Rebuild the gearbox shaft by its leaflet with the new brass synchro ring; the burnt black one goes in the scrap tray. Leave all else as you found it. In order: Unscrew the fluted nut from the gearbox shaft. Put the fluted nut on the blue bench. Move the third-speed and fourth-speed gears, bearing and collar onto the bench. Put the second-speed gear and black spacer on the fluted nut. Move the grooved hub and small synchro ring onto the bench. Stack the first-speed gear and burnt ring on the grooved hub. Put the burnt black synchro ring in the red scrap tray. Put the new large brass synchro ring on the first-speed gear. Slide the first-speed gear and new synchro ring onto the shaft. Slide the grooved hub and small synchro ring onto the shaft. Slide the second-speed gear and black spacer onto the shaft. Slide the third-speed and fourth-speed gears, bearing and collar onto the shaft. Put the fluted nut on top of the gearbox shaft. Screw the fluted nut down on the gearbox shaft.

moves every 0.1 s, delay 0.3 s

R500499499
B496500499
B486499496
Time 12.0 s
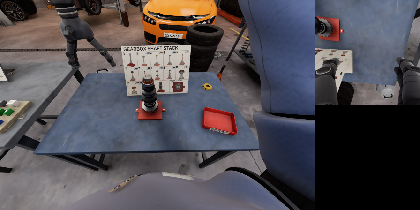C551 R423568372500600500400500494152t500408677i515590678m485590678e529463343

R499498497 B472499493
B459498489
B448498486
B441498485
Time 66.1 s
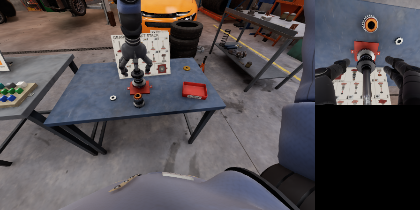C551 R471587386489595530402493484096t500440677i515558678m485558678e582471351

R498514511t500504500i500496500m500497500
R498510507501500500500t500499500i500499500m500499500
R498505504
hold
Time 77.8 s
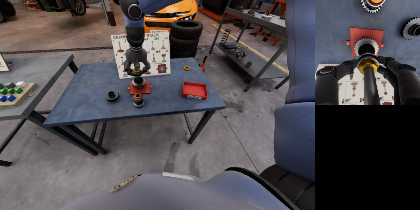C551 R469591398486593533402491483049t500464676i515534678m485536678e582474353

R499447498e503479482
R499448498e503479482
R502455497e504482484
R506464495e507487486
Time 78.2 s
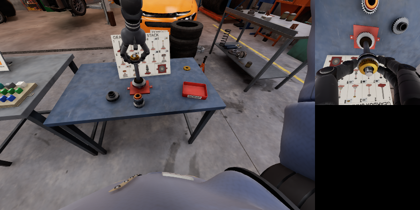C551 R469570398486593533402491483049t500464676i515534678m485536678e584464345

R515477489e516492488
R524487482e526496488
R535494474e537499486
R542497470e544502484
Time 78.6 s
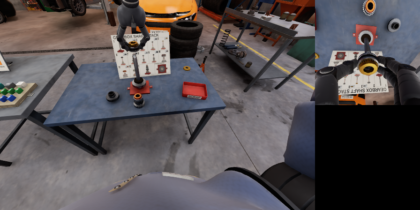C551 R473555396486593533402491484049t500464676i515534678m485536678e588458338

R544499468e547504482
R544503468e546506482
R543510469e544510484
R541517471e542514487
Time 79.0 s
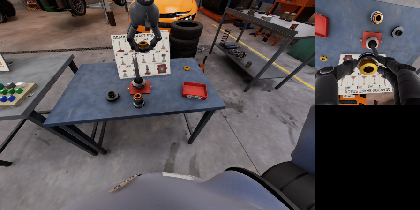C551 R489555385485593533402491483049t500464676i515534678m485536678e606458331

R536528475e535518492
R530537478e529521498
R523544483e521524506
R516548487e514526513
